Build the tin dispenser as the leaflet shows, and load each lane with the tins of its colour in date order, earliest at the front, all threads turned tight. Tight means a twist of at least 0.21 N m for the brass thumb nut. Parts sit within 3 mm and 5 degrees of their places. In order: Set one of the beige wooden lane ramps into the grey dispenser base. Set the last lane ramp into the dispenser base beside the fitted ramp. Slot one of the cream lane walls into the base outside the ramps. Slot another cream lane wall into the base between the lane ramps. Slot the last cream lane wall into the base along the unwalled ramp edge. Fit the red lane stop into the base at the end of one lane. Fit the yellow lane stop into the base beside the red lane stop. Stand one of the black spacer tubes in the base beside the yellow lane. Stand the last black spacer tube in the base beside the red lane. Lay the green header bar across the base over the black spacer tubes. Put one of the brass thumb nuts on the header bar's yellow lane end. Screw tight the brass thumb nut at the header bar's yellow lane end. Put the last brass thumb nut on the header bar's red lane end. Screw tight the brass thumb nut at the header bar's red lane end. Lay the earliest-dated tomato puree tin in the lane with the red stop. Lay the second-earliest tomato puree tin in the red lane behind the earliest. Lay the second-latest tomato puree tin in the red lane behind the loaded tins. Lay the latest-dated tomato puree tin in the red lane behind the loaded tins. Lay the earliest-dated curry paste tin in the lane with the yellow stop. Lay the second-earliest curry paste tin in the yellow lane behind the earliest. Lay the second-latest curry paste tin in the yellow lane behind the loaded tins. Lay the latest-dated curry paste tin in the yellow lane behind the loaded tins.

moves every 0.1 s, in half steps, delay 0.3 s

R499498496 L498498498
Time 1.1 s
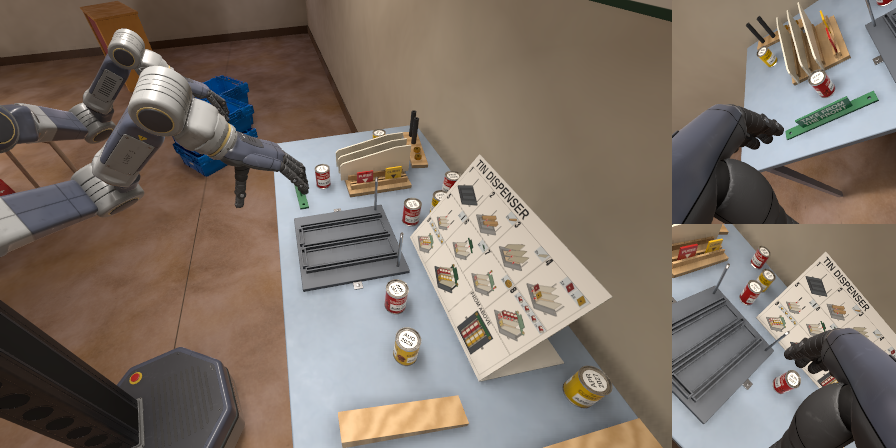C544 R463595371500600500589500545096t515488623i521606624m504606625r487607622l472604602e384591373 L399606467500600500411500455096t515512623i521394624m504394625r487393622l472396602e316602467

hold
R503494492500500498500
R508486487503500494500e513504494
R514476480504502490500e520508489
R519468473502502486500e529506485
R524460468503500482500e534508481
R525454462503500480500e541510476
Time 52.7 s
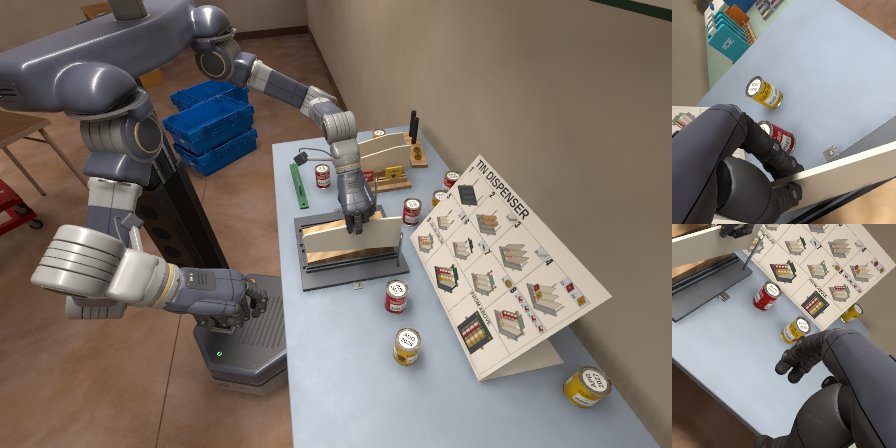C544 R451619320499600500593501537059t515510624i524583625m507583625r490540566l479539559e384623335 L502645393509600502481500598001t515465624i525450625m506447625r490457556l478458551e477610492

hold
hold
Lt505485495m500507497
L499496504
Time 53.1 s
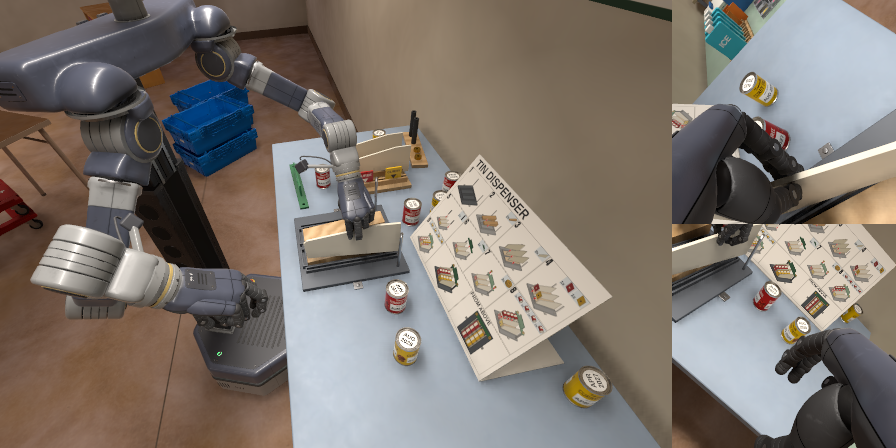C544 R451619320499600500593501537059t515510624i524583625m507583625r490540566l479539559e384623335 L502647393509600502481500598001t515465624i525450625m506447625r490457556l478458551e477610492

hold
L499496504
hold
hold
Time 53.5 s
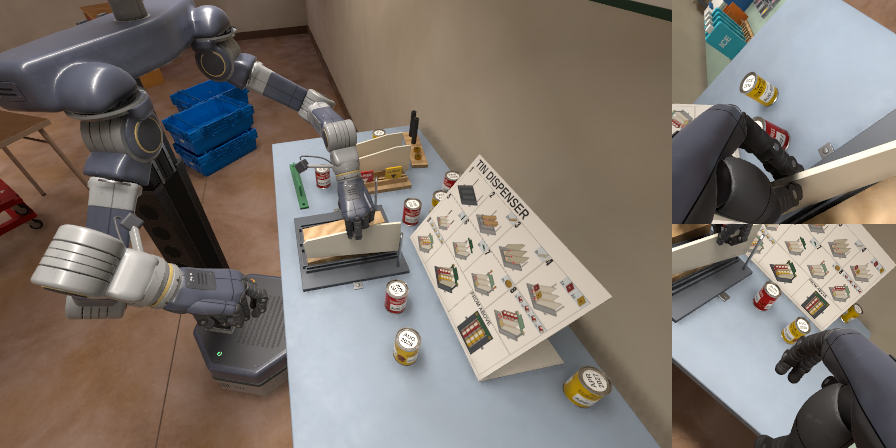C544 R451619320499600500593501537059t515510624i524583625m507583625r490540566l479539559e384623335 L503647393509600502481500598001t515465624i525450625m507447625r490457556l478458551e477610492

L500498502500494498500
L500498500499490496500
L498500500497486495500
L498500500497484495500
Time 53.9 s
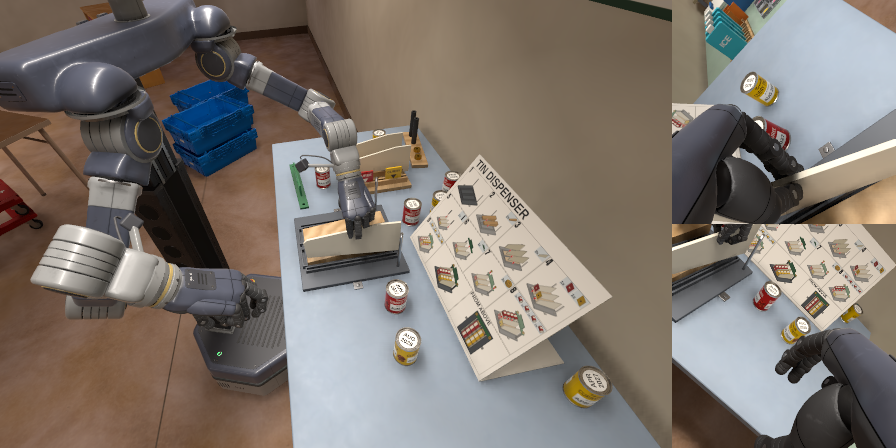C544 R451619320499600500593501537059t515510624i524583625m507583625r490540566l479539559e384623335 L503647393510599502479500598001t515465624i525450625m507447625r490457556l478458551e477610492

L498500500496488497500
L498500500496490497500
hold
hold
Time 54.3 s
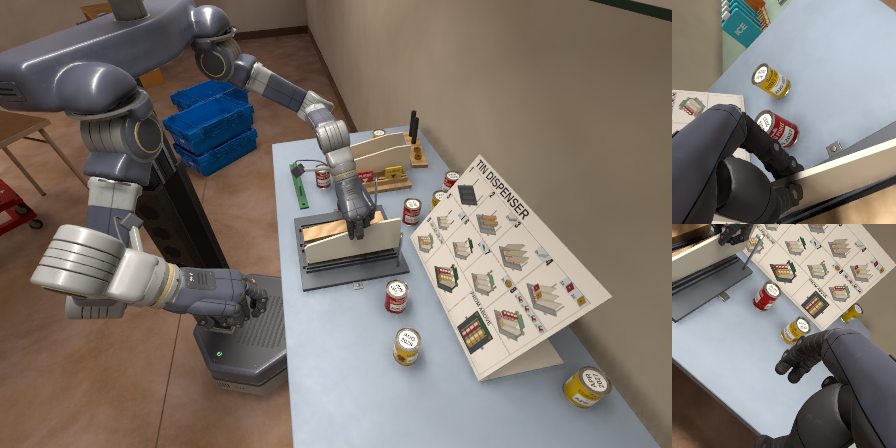C544 R451619320499600500593501537059t515510624i524583625m507583625r490540566l479539559e384623335 L503647393513599501470503595001t515465624i525450625m507447625r490457556l478458551e475612493

hold
L498498500
L498498500498498498500t506485495i498504499m499507496
L498502500
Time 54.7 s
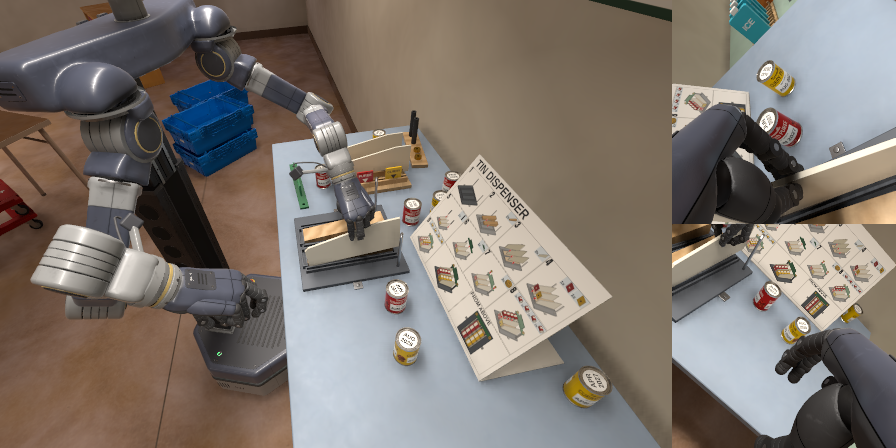C544 R451619320499600500593501537059t515510624i524583625m507583625r490540566l479539559e384623335 L503647392513599500467504594001t515465624i525450625m507447625r490457556l478458551e475613493

L498506502
L498508502t504485495i498507497
L498508502t502486495i497509496m499505497
L498506500
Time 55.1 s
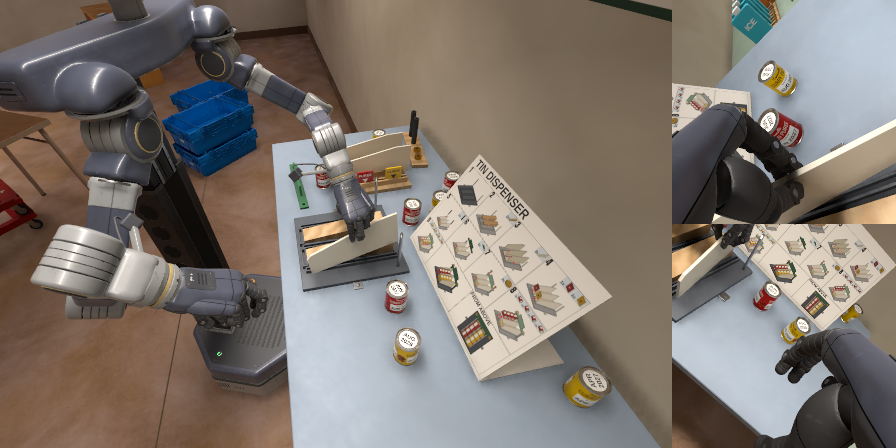C544 R451619320499600500593501537059t515510624i524583625m507583625r490540566l479539559e384623335 L503648392514599500466505594001t518464624i525447627m507449624r490457556l478458551e474614492

L498504498
L498500502
L497500508
L498500514
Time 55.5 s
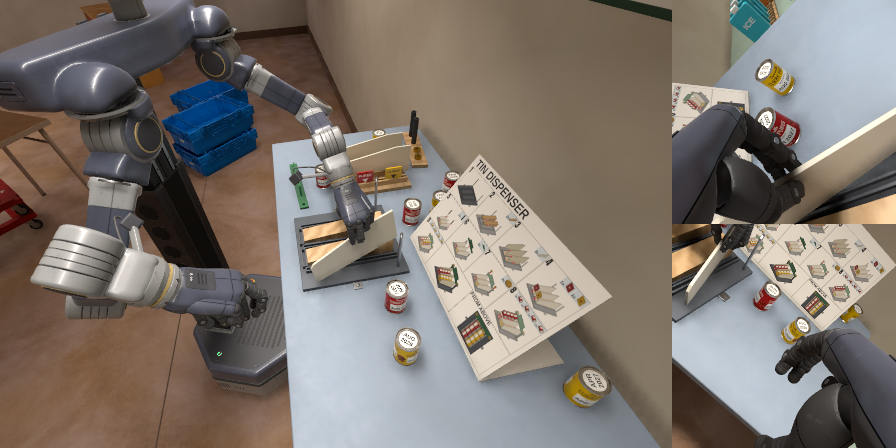C544 R451619320499600500593501537059t515510624i524583625m507583625r490540566l479539559e384623335 L503650391514599500466505594001t518464624i524447626m506449624r490457556l478458551e474614492

L496502511t501486495i498509497m499504498e503498509
L498504502500500502500
L497508495499500504500
L496512497499500506500
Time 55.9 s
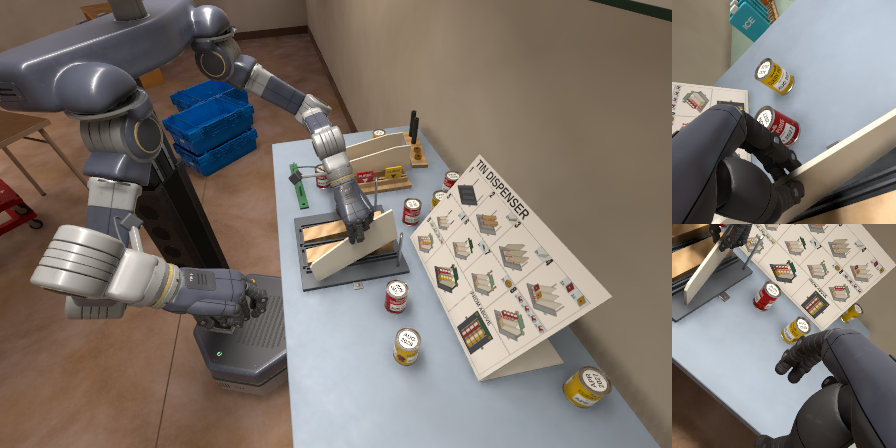C544 R451619320499600500593501537059t515510624i524583625m507583625r490540566l479539559e384623335 L503650393515599500466505594001t517464624i524447626m506449624r490457556l478458551e474614493

L498498502500500500500
Lm500503499
hold
hold
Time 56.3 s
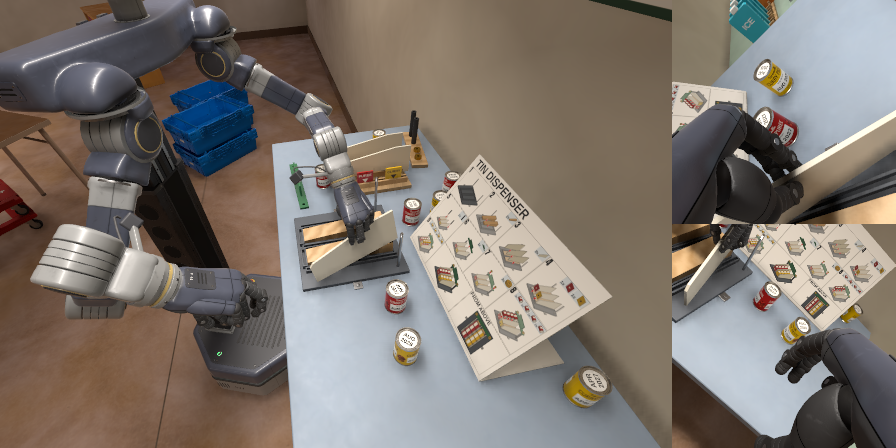C544 R451619320499600500593501537059t515510624i524583625m507583625r490540566l479539559e384623335 L503650392513599499466505594001t517464624i525447626m506449624r490457556l478458551e474614493

hold
hold
hold
L498494502500502502500t500486495
L498488502499506504500
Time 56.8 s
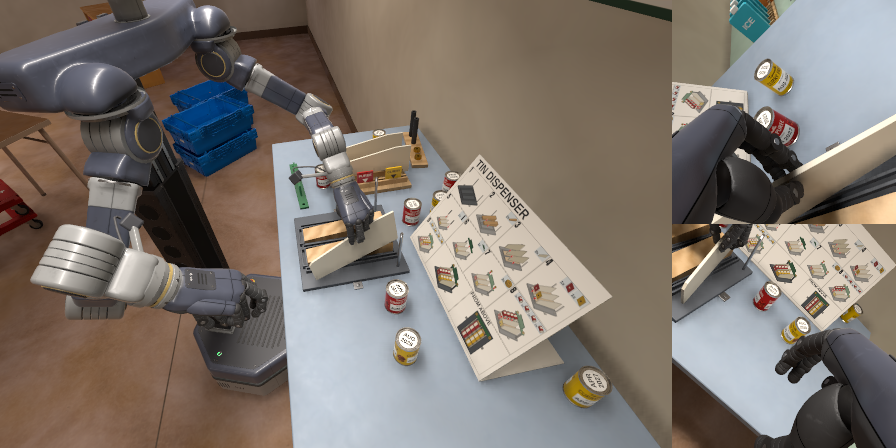C544 R451619320499600500593501537059t515510624i524583625m507583625r490540566l479539559e384623335 L503650392514599499466505594001t517464624i525447626m506448624r490457556l478458551e474614493

L500488502499512506500
L501492504501518508500
L501492504501520508500
L501494504501520508500
L499496504501518508500
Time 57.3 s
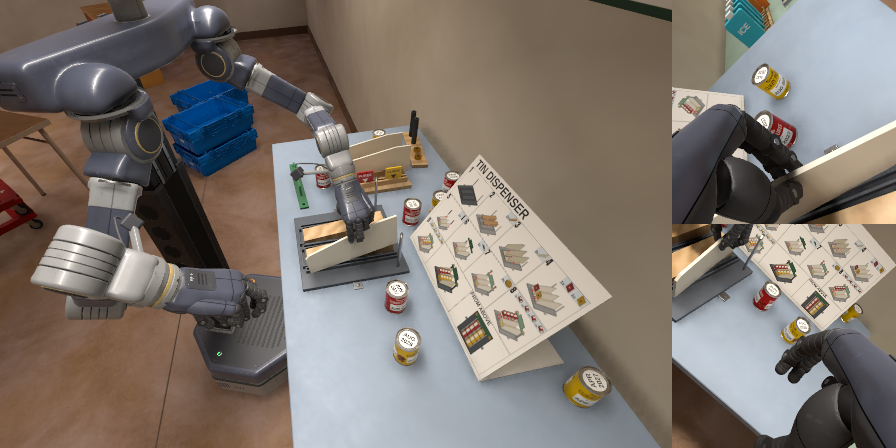C544 R451619320499600500593501537059t515510624i524583625m507583625r490540566l479539559e384623335 L503649392510600499472504596001t516464624i525448626m506447625r490457556l478458551e476612493

L497496504499514506500
hold
L500498502500502500500
hold
